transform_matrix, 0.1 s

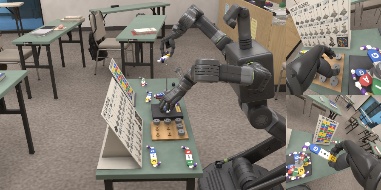R 448 -134 319, 1 2 -100, 85 -53 0, 21, tips 15 28 124, 24 63 125, 7 64 125, -10 43 56, -22 42 51. L 466 107 99, 16 -26 -95, -84 -54 1, 45, tips 15 -17 125, 24 -76 126, 7 -77 126, -10 -40 66, -21 -39 60. Base. Camera 553 1537 821, 2 -91 -41, -100 -1 -3
right matrix: 0.533 0.846 0.011 0.448 0.846 -0.533 0.021 -0.134 0.024 -0.002 -1.000 0.319; gripper: 0.021; thumb: 0.015 0.028 0.124; index: 0.024 0.063 0.125; middle: 0.007 0.064 0.125; ring: -0.010 0.043 0.056; little: -0.022 0.042 0.051
left matrix: 0.516 -0.841 0.160 0.466 -0.799 -0.540 -0.263 0.107 0.308 0.008 -0.951 0.099; gripper: 0.045; thumb: 0.015 -0.017 0.125; index: 0.024 -0.076 0.126; middle: 0.007 -0.077 0.126; ring: -0.010 -0.040 0.066; little: -0.021 -0.039 0.060
base: 0.000 0.000 0.000

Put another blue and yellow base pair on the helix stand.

right matrix: 0.549 0.836 0.016 0.446 0.835 -0.549 0.029 -0.089 0.033 -0.002 -0.999 0.339; gripper: 0.006; thumb: 0.017 0.050 0.117; index: 0.022 0.052 0.121; middle: 0.005 0.054 0.121; ring: -0.010 0.043 0.055; little: -0.021 0.042 0.051
left matrix: 0.558 -0.812 0.172 0.463 -0.771 -0.584 -0.254 0.113 0.307 0.009 -0.952 0.084; middle: 0.007 -0.077 0.125; little: -0.022 -0.039 0.060
